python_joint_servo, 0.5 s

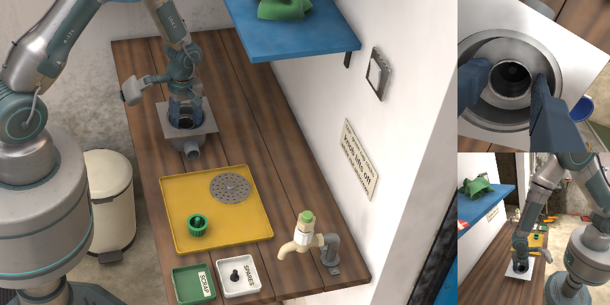R joints -14 40 118 2 27 -78, 466 115 885, -9 0 -100, -100 0 9, 54. Torso joints 255. Camera -36 -1185 2176, 33 63 -71, 91 -42 5
arm.servo_j([-0.248, 0.698, 2.060, 0.039, 0.464, -1.359])
arm.gripper.move(0.054)
torso.move(0.255)

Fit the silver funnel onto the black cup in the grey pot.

arm.servo_j([-0.249, 0.695, 2.059, 0.039, 0.470, -1.359])
arm.gripper.move(0.053)
torso.move(0.283)
